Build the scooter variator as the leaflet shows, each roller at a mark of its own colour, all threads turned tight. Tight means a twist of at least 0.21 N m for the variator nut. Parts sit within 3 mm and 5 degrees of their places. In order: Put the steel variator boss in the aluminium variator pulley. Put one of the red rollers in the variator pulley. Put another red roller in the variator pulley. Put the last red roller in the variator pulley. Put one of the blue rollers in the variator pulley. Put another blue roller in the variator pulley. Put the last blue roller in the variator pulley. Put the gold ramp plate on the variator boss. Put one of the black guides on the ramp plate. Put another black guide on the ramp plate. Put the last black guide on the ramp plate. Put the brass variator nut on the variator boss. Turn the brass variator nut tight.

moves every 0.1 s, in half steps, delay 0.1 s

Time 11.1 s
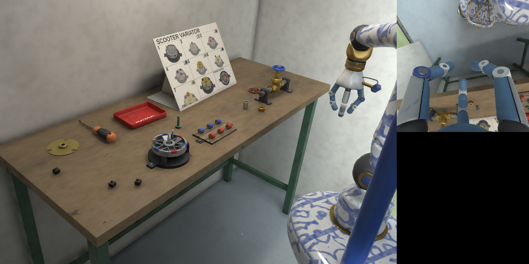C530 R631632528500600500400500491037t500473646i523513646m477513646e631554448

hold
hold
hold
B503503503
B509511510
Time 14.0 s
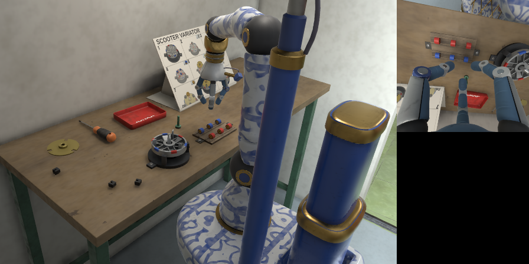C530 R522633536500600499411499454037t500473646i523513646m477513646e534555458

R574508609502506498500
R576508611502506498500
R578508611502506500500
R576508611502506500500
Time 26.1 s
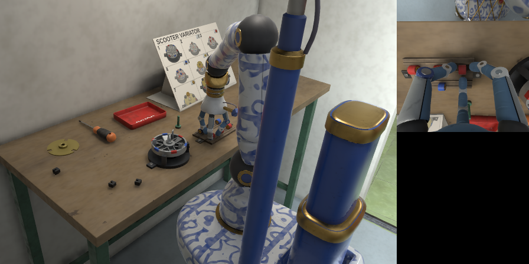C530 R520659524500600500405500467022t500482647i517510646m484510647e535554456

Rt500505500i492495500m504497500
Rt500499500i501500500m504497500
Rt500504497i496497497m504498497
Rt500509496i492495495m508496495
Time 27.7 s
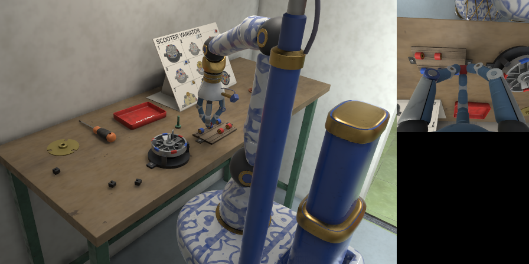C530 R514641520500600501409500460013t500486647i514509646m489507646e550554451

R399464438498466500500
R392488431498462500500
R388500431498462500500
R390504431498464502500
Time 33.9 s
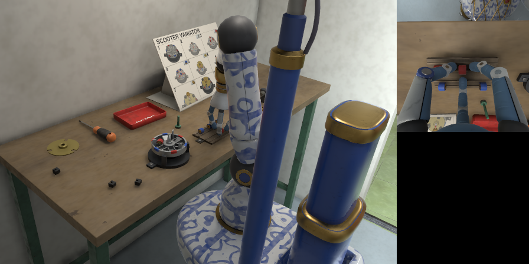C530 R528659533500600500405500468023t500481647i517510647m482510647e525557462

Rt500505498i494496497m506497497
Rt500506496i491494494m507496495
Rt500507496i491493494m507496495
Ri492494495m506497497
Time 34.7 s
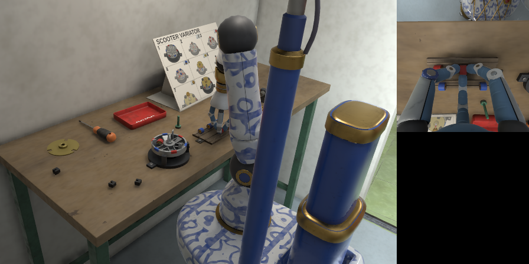C530 R528659533500600500405500468013t500485646i513508646m488507645e525557462

R494454497500506500500
R482422485500520500500
R467404471500538500500
R444414452500564500500t500506497i494494496m504498498
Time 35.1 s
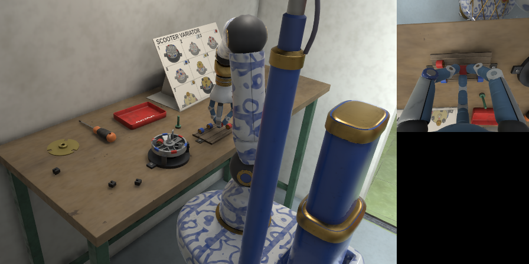C530 R526647531500600500403500477013t500485646i513508646m488507645e539554455

R426440438498588502500t500507497i493493496m505497498
R413468428498602502500
R409488423498606502500
R409500423498606502500
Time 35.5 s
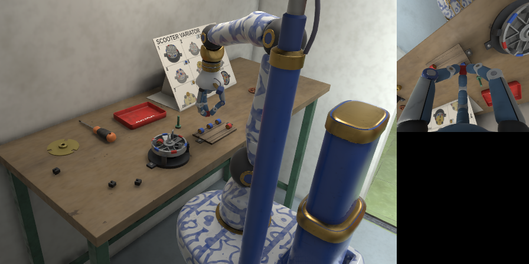C530 R511636519500600501408500539013t500485646i513508646m488506645e552554451

R411506426498604502500
R420518433498594502500
R437532445498576502500
R462542467498546502500
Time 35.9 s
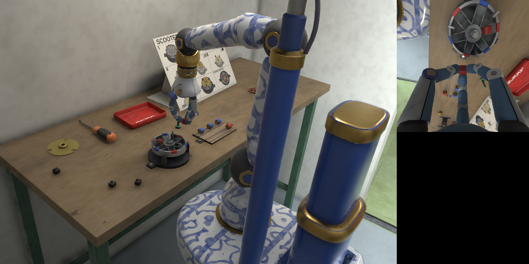C530 R494639505501600501454500589013t500485646i513508646m488506645e548554449

R485544488
R498530498498504502500
hold
R500500500500500502500t500505498i495494497m502500499
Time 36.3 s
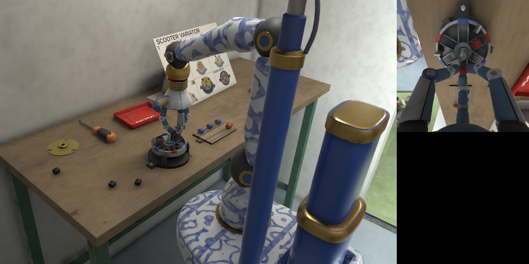C530 R491646502501600500467500594013t500485646i513508646m488506645e545554450

R500500500
hold
Ri495494497m502499499
R498508498500504500500
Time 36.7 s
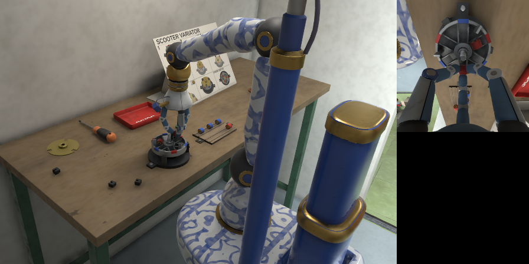C530 R491646502500600500467500594013t500485646i514508646m488507645e545554450

R496516497500508500500
R496518497
R498514498500504500500
R500508500
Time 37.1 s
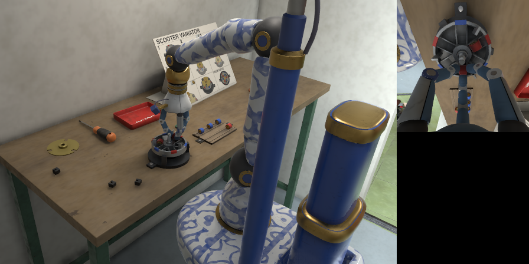C530 R490649501500600500470500596013t500485646i514508646m488507645e544554450

hold
R500500500
hold
Rt500504498i496496497m501499499
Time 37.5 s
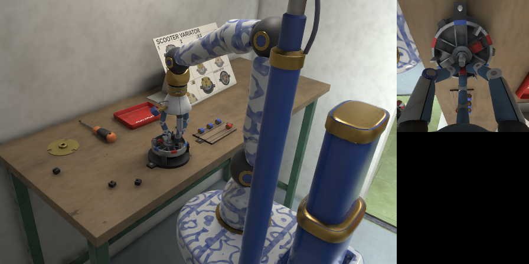C530 R490649501500600500471500596014t500485646i514508646m488507645e544554450

Rt500501499i499498499m501500500
Rt500499500i501500500m499500500
Rt500499500i501501500m499501500
Rt500498500i502501500m498501500
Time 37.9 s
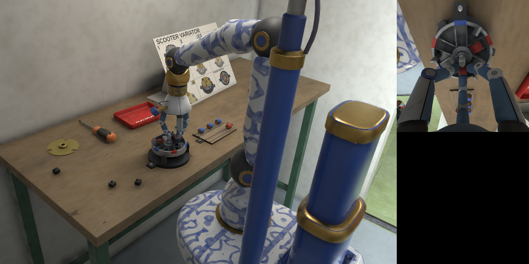C530 R490649501500600500471500596016t500483646i515509646m488507645e544554450

Rt500498500i502501500m497502500
Rt500498500
Rt500498500m498501501
Rm498501501
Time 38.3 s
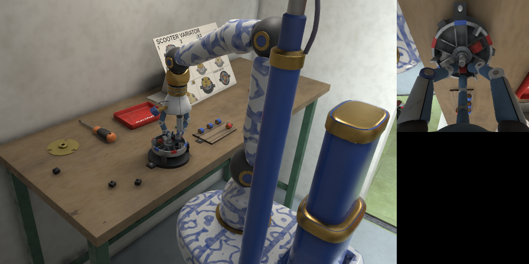C530 R490649501500600500471500596021t500481646i517510646m485509645e544554450

Rt500499500m498501501
hold
hold
R500478500
R504456503500502500500t500497500i503502500m497502500
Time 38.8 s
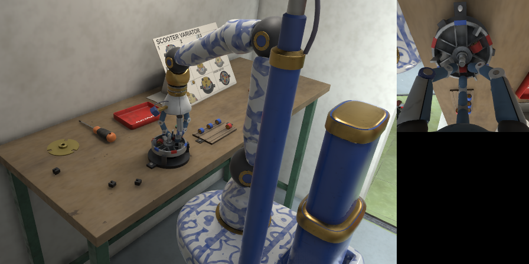C530 R490648501500600500471500596023t500480646i517510646m483510646e544554450

R524440519500522500500t500495500i505503500m495503500
R547440541500546500500
R574462566500572500500
R594486583500592500500
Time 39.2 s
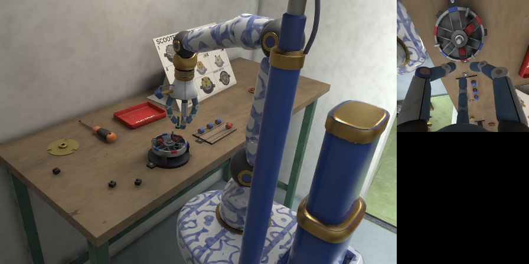C530 R499637509499600500501500600033t500475646i522512646m479512646e549554448

R605498591500604498500
R607500591500606498500
R607504591500604498500
R605514591500600498500
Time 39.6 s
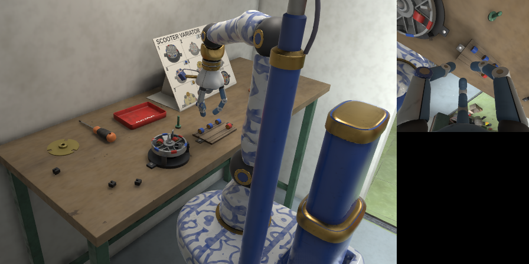C530 R521637528499600499569501572034t500475646i522513646m478513646e542554453

R592540579502584498500
R574566564502562498500
R549568541502536498500
R527554522502516498500
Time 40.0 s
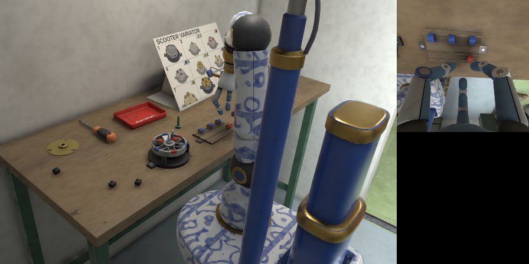C530 R536647541500600499594501533034t500475646i522513646m478513646e531557465

R511530508
hold
hold
hold
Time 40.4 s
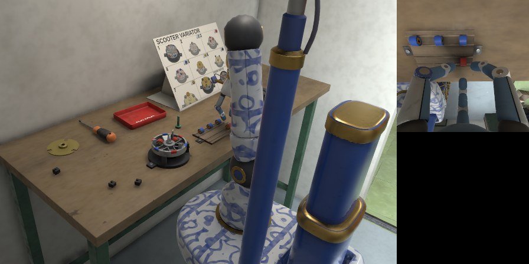C530 R537651542500600500595500532034t500475646i522513646m478513646e529557467

R500516502
R499532504e480508515
R498540502500498500500
R500536500
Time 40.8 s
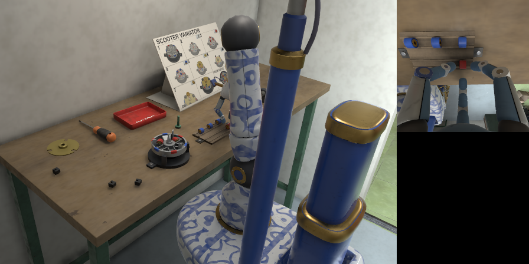C530 R537656542500600500595500532034t500475646i522513646m478513646e526559470

R500522500
R500508500
hold
Rt500502500i498499500m502499500
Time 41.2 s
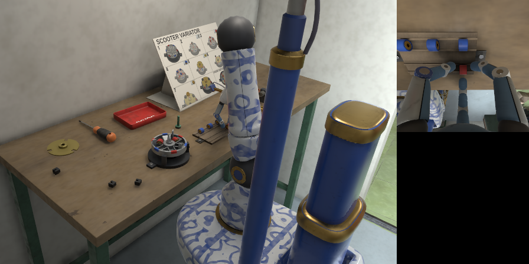C530 R537659542500600500594500533034t500475646i522513646m478513646e525559471

Rt500508500i493496500m507496500
Rt500512500i490494500m510494500
Rt500512500i490494500m510494500
Rt500502499i497498499m503498499
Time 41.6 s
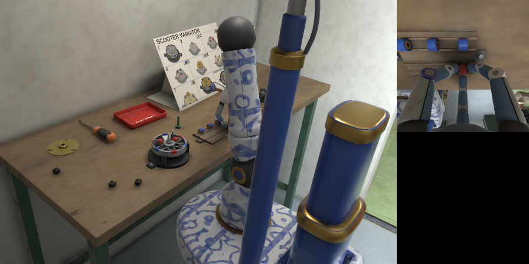C530 R537659542500600500594500533015t500485647i515509647m487508647e526559471

Rt500503497i494496496m505497497
Rt500506496i490494494m507496495
Ri491494495m506497496
Ri493495496m504498498
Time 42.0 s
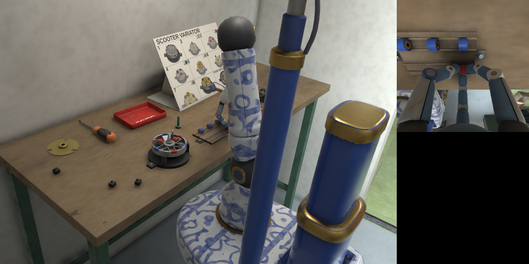C530 R537659542500600500594500533012t500485646i513509646m489506645e526559471

Rt500505498i495495497m502499499
Rm501499500
R500496500i495494497
R498478500
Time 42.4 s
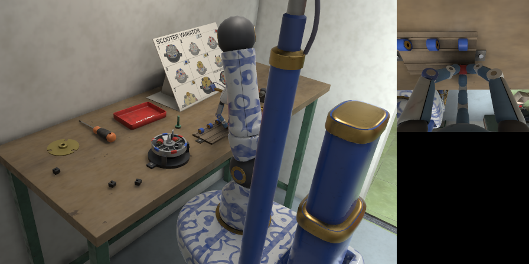C530 R537659542500600500594500533013t500485646i513509646m489506645e526559471

R495452495500502500500
R482420481500506500500
R466402465500510500500
R444414438500516500500t500506497i494493496m504499498
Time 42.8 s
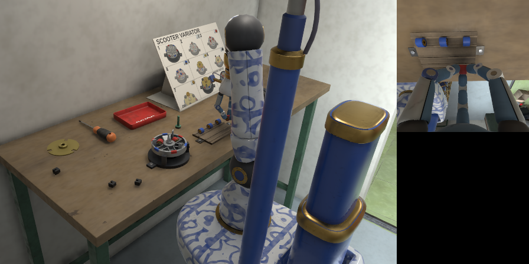C530 R534644539500600501596500529013t500485646i513508646m489506645e533556461

R423442415498522500500t500507497i493492496m504498498
R408472401498526500500i493492495m505498498
R405490397498528502500m504498498
R403500394498528502500i492492495
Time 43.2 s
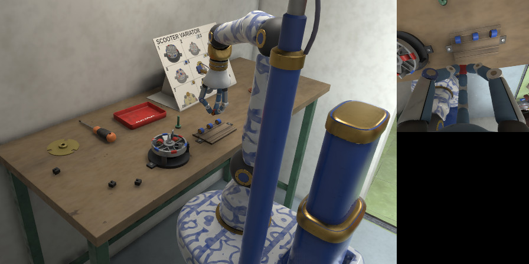C530 R516636520500600501599500512012t500485646i514508646m490506645e550554448

R403502392498528502500m503498499
R401502394498528502500
R405504397498528502500
R416516406496526501500
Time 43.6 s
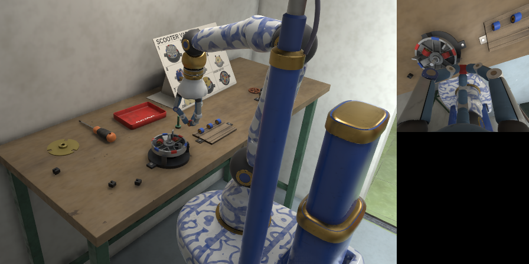C530 R497637499500600501600500492012t500485646i514508646m490506645e554555444

R432530422496522501500
R458542454498514502500
R482546481
R499530496t500508496i492491495m502498498
